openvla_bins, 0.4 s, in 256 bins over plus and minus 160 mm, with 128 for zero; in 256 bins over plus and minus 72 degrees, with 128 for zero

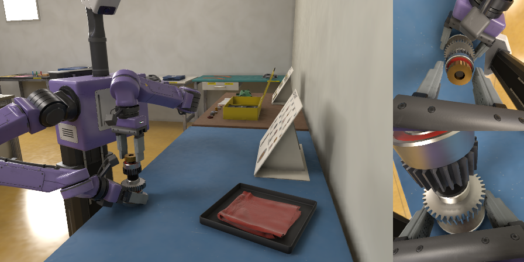R -195 199 963, 59 30 75, 75 16 -65, 83. L -195 73 929, 3 96 27, -88 -11 46, 52. Base. Camera 466, -2 -96 -27

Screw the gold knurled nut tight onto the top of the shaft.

128 128 128 128 128 128 198 128 128 128 127 89 117 141 128 128 128
